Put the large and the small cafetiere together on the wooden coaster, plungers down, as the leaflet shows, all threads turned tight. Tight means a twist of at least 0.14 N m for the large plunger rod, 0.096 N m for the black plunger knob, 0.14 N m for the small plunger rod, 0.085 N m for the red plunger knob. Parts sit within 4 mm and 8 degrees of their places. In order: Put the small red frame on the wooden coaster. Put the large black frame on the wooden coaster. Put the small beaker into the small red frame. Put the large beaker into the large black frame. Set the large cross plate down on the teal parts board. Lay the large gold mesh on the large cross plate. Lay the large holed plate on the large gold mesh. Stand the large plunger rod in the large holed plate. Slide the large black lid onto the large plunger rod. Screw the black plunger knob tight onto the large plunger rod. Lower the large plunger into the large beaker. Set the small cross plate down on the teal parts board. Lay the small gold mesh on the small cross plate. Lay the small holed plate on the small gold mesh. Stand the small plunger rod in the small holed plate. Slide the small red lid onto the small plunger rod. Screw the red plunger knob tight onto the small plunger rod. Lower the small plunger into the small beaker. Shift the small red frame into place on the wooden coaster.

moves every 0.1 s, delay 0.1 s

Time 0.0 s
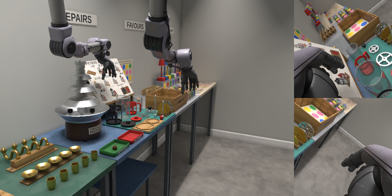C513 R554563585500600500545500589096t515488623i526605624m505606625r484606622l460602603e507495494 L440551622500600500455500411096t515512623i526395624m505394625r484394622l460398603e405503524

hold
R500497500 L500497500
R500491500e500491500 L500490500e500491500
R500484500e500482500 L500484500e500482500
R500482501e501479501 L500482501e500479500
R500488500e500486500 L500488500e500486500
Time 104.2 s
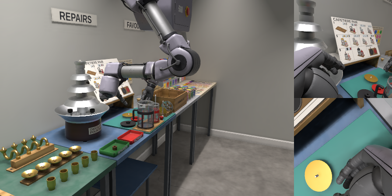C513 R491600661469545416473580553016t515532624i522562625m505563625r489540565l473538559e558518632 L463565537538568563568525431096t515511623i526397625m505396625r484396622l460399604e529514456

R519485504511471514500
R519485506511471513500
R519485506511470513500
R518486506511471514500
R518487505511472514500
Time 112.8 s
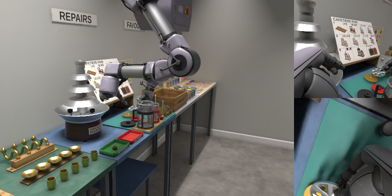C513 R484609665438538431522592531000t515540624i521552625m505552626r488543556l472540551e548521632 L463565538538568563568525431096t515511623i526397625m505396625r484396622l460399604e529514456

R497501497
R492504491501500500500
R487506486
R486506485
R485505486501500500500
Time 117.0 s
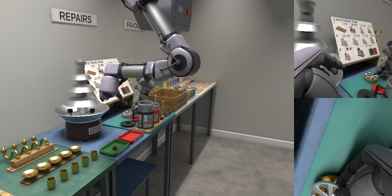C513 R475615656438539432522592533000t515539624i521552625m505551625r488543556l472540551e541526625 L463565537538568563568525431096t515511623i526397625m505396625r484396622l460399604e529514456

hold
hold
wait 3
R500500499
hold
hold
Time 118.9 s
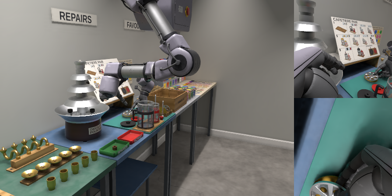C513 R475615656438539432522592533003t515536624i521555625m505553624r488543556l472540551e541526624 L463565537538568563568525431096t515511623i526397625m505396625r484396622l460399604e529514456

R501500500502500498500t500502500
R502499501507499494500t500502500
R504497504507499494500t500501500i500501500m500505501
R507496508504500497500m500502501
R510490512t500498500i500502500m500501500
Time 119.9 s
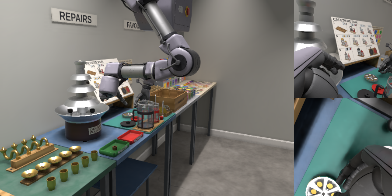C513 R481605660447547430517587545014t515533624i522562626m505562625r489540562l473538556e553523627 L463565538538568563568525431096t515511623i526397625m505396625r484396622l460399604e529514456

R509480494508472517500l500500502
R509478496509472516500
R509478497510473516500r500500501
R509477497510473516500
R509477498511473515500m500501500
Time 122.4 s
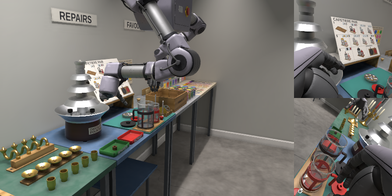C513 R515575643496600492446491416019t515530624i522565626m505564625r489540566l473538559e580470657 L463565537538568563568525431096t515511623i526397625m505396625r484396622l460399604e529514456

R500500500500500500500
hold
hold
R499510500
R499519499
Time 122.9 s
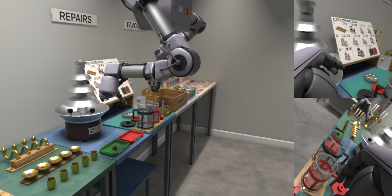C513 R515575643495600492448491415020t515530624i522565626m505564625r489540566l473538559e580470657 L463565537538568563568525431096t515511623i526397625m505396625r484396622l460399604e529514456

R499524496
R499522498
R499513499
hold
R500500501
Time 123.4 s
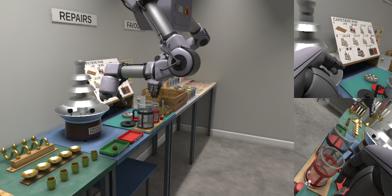C513 R514585642495600492448491415020t515530624i522565626m505564625r489540566l473538559e585490643 L463565537538568563568525431096t515511623i526397625m505396625r484396622l460399604e529514456

Rt500501500i500497500m500498500
Rt500504500i499494500m500495500
Rm500495500
Rt500504500i499494500m500495500
Rt500504500i499494500m500495500
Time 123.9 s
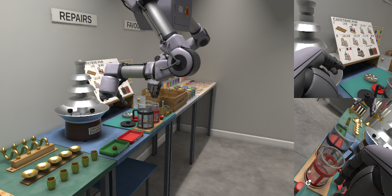C513 R514585642495600492448491415012t515533624i522560626m505560625r489540566l473538559e585490643 L463565537538568563568525431096t515511623i526397625m505396625r484396622l460399604e529514456

Rt500504500i499494500m500495500
Rt500504500i499494499m500494499
Rt500504500m500494499
Rt500501500m500499500
Rt501508497i500496498m500498498r500500499l500500499
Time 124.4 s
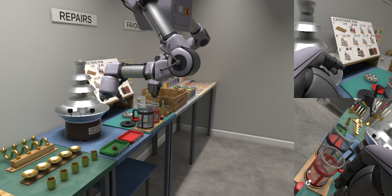C513 R515585642495600492448491415001t515536625i521553625m505553625r489540566l473538559e585490643 L463565537538568563568525431096t515511623i526397625m505396625r484396622l460399604e529514456

Rt502515494i499493497m500495496r500500497l500500497
Rt502518493i499491497m500492496
Rm500492496r500500497
Rr500500497l500500498
Rt501515494m500491495l500500498
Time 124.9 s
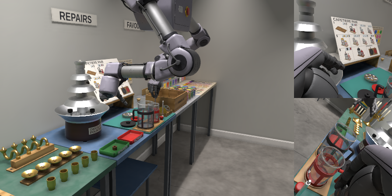C513 R515585642495600492447491415000t516540623i521550625m505554625r489540563l473538556e585490643 L463565537538568563568525431096t515511623i526397625m505396625r484396622l460399604e529514456

Rr500500497l500500498
Rr500501497l500501498
R500498500
R500491500r500501497l500501498
R500483501
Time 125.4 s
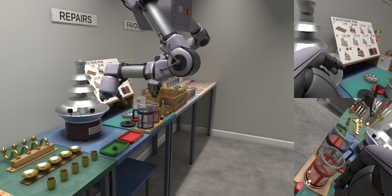C513 R514585642495600492447491415000t515540623i521549625m505553625r488541559l473539553e585489643 L463565537538568563568525431096t515511623i526397625m505396625r484396622l460399604e529514456

R498476502
R493474501r500501499l500501499
R480482501
R467493502
R459500502
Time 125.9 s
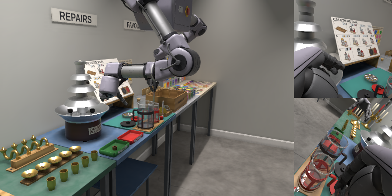C513 R510574643496600493448492415000t515540623i521549625m505553625r488542556l472540552e582475654 L463565538538568563568525431096t515511623i526397625m505396625r484396622l460399604e529514456

R456502504
R454503505
R454503504
R454503504
R457503504
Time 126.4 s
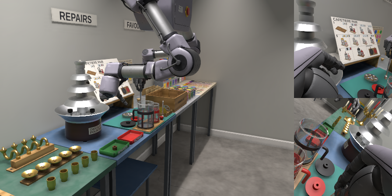C513 R487575645495600492447491415000t515540623i521549625m505553625r488542556l472540552e569508638 L463565537538568563568525431096t515511623i526397625m505396625r484396622l460399604e529514456

R466502503
R477501502
R486501502
R489500501
R494500500
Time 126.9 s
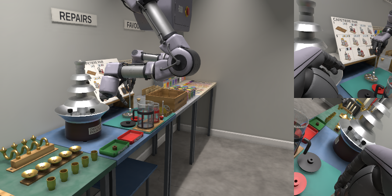C513 R471576647496600492448491415000t515540623i521549625m505553625r488542556l472540552e551521632 L463565538538568563568525431096t515511623i526397625m505396625r484396622l460399604e529514456

R498500500
hold
hold
hold
hold
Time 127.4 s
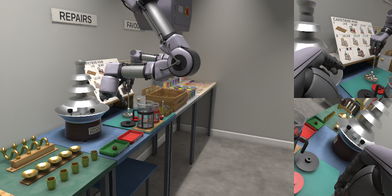C513 R469576647495600492447491415000t515540623i521549625m505553625r488542556l472540552e549521631 L463565537538568563568525431096t515511623i526397625m505396625r484396622l460399604e529514456

hold
R500501500t500515494m500490495r500501500l500500499
R500503499
R500505498
R500505499t502515494i499493497m500491496
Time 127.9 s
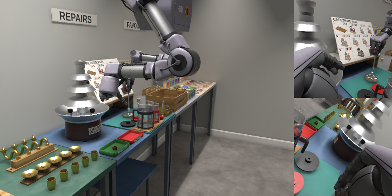C513 R469577647495600492448491415000t515540623i521549625m505554625r488543556l472540551e549522631 L463565537538568563568525431096t515511623i526397625m505396625r484396622l460399604e529514456

R500505499
R500504499
hold
hold
hold
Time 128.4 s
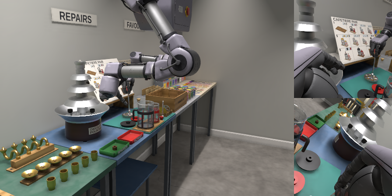C513 R469579646495600492447491415000t515540623i521549625m505554625r488543556l472540551e548523629 L463565537538568563568525431096t515511623i526397625m505396625r484396622l460399604e529514456

R500500500
R500502500
R500504500
R500505500
R501507500
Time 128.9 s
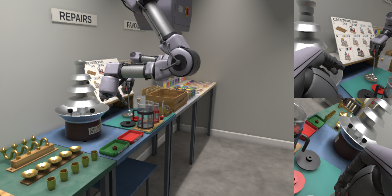C513 R469580646495600492448491415000t515541623i520548624m505554625r488543556l472540551e548523629 L463565538538568563568525431096t515511623i526397625m505396625r484396622l460399604e529514456

hold
hold
hold
R502500499
R502496499
R501496499
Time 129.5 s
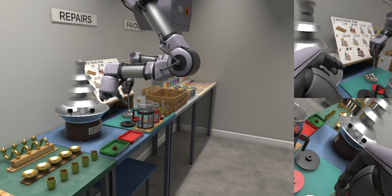C513 R469580646495600493448491415000t514540623i521548624m505554625r488543556l472540551e548523629 L463565538538568563568525431096t515511623i526397625m505396625r484396622l460399604e529514456

Rt503514495m500489494
hold
hold
hold
hold
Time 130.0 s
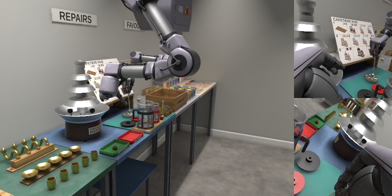C513 R469579646495600492448491415000t514540623i521548624m505554625r488543556l472540551e548523629 L463565537538568563568525431096t515511623i526397625m505396625r484396622l460399604e529514456

hold
hold
R501499502499500502500
R502499504499500503500
R502499505499500504500
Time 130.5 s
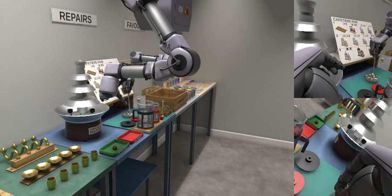C513 R469579646494599492448490415000t514540623i521548624m505554625r488543556l472540551e549522630 L463565537538568563568525431096t515511623i526397625m505396625r484396622l460399604e529514456

R501499503499500504500
R501499502
R501499501500500501500
hold
hold
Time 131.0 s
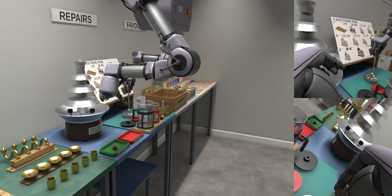C513 R470578648489599491448487416000t515540623i520548624m505554625r488543556l472540551e551520632 L463565537538568563568525431096t515511623i526397625m505396625r484396622l460399604e529514456

hold
hold
hold
R500501500
R499502500
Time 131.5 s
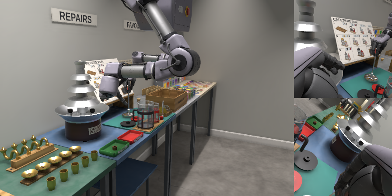C513 R470578648489599491448487416000t515540623i520548624m505554625r488543556l472540551e551520632 L463565537538568563568525431096t515511623i526397625m505396625r484396622l460399604e529514456

R499503501
hold
hold
R500500500
hold
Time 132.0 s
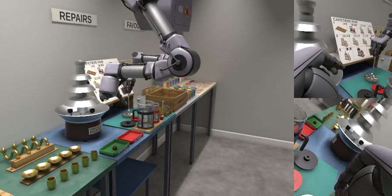C513 R470579648489599491448487416000t515540623i520548624m505554625r488543556l472540551e551521632 L463565537538568563568525431096t515511623i526397625m505396625r484396622l460399604e529514456

hold
R500502500
R500505500
R500505500
R500505500
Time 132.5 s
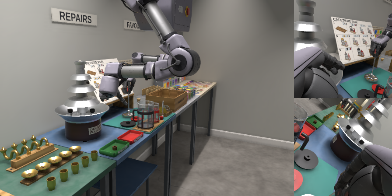C513 R470581648489599491448487416000t515540623i520548624m505554625r488543556l472540551e550521631 L463565537538568563568525431096t515511623i526397625m505396625r484396622l460399604e529514456

hold
hold
R500501500t504515494m500489494
hold
R500501500500503500500
R500501499500515500500
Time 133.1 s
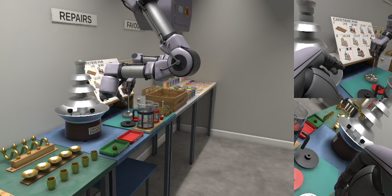C513 R469582648489599491448487416000t515540623i520548624m505554625r488543556l472540551e550521631 L463565538538568563568525431096t515511623i526397625m505396625r484396622l460399604e529514456

R501501499500527500500
R502501498500534500500
R501502498500536500500t502515494
R500502497500535500500
R500501497500533501500
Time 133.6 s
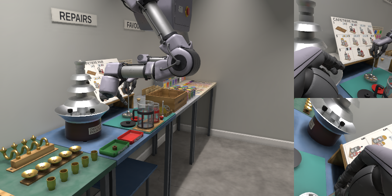C513 R469582648487599497415487449000t514540623i520548624m505554625r488543556l472540551e564519626 L463565538538568563568525431096t515511623i526397625m505396625r484396622l460399604e529514456

R501501498500521501500
R501501499501508501500
hold
hold
Rt503512496i500495498m500491496
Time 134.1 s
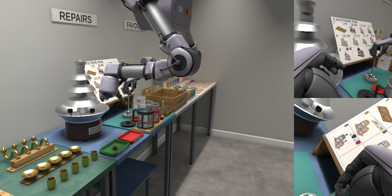C513 R469582647486599501404486477000t514540623i520548624m505554625r488543556l472540551e569521618 L463565538538568563568525431096t515511623i526397625m505396625r484396622l460399604e529514456

Rt501504499i500498500m500497499
Rt500499500i500501500m500501500
Ri500501500
Rt499499500i500502500
Rt500499500i500504501m500501500
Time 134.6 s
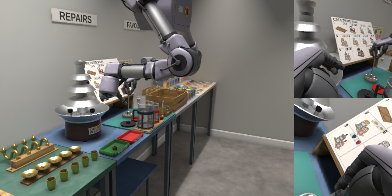C513 R469582647485599501404486477000t514538624i520546624m505556626r488543556l472540551e569521618 L463565538538568563568525431096t515511623i526397625m505396625r484396622l460399604e529514456

Rt500498500i500505500m500503500
Rt501494500i501509500m500507499r500499503l500499502
Rt501491500i501516501m500510499r500499505l501498505
Ri502517501m500509499r500499505l501497506
Rt501496500i501514500m500504500r500499505l500499505
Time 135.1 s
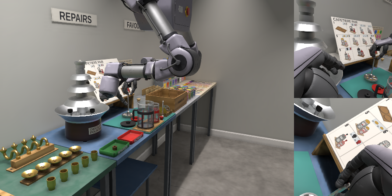C513 R470582647486599501404486477015t514531624i521558625m505564625r488542560l473538554e569521618 L463565537538568563568525431096t515511623i526397625m505396625r484396622l460399604e529514456

Ri500505500m500500501r500499504l500500504
Rr500498504
Ri500498500l500500502
R500499500t500500501m500499500r500499502
R500492500i500499500
R500484500
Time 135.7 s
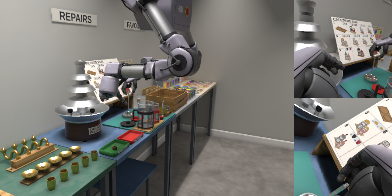C513 R469582647485599501404486477022t515528624i522566625m505566626r489540566l473537559e569521618 L463565537538568563568525431096t515511623i526397625m505396625r484396622l460399604e529514456

R500481500
R500482500
R500489500
R500495500
hold
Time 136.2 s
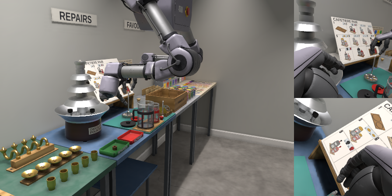C513 R469573647486599502404486477022t515528625i522565625m505566625r489540566l473537559e573517622 L463565538538568563568525431096t515511623i526397625m505396625r484396622l460399604e529514456

hold
hold
Rt500496501i500506502m500496497
Rt500484502i502519503m500484486
Rt500470501i503531501m500477466
Rt500465498i503532498m500482460
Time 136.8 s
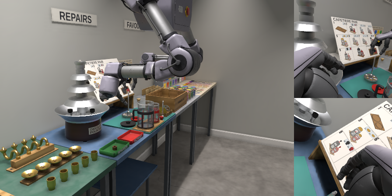C513 R469573647486599501404486477032t515519626i523578628m505555617r489540566l473537559e573517622 L463565537538568563568525431096t515511623i526397625m505396625r484396622l460399604e529514456

Rt500474496i502521496m500493468
hold
Rm500500494
Rm500501496
Rm500501496
hold
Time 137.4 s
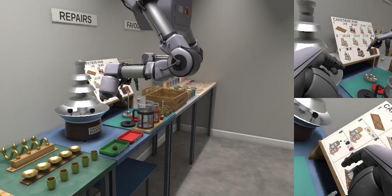C513 R469573647486599501404486477070t515488623i526604624m505542577r489540566l473537559e573517622 L463565537538568563568525431096t515511623i526397625m505396625r484396622l460399604e529514456

hold
hold
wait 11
R504503489500497498500t501504501i500497501
R509506478500495497500i499496501
R510507474499494496500t500504501
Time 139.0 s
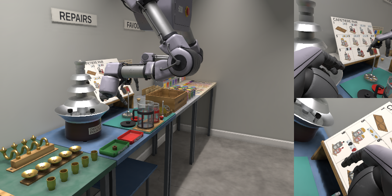C513 R471574644487599501404488474068t515490624i526603625m505543574r489540566l473537559e573518621 L463565538538568563568525431096t515511623i526397625m505396625r484396622l460399604e529514456

R509507477499494496500t500504501i500496501
R507507480499495497500t500505501i500496501
R506510481499495497500t500510502i499491502m500500498r500501498l500500498
R504512484499496496500t500502500i500498500m500501500r500501500l500500501
R502513487498497496500m500500501l500500501
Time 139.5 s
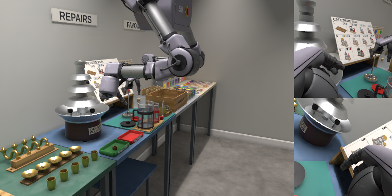C513 R475579632494600499407493465055t515498625i525595627m505543573r489540565l473537558e573521611 L463565537538568563568525431096t515511623i526397625m505396625r484396622l460399604e529514456

R500515488498498496500t500504500i500496500m500500499r500500499l500501500
R498517489498498496500t500500499i500500499m500499500r500499500l500501500
R495519489497498496500t500503499i500497499l500499500
R494519490496498496500t500502499i500498499m500500501l500499501
R493519489496498496500t500505500i500495500r500500501
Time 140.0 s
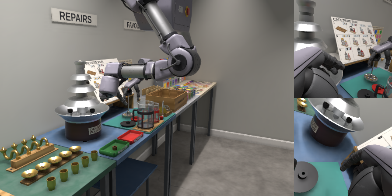C513 R474588626501600494408498461053t515500624i525593625m505543574r489540566l473537560e565527602 L463565537538568563568525431096t515511623i526397625m505396625r484396622l460399604e529514456

R492520487495498496500
R491519485495498496500t500510501i499490501m500500498r500500499l500501498
R492517485495497496500t500503500i500497500m500501500r500501500l500500499
R493516484495497497500t500504500i500496500m500500501r500501500
R494514484495497498500t500502500i500497500m500500501r500500501l500500501
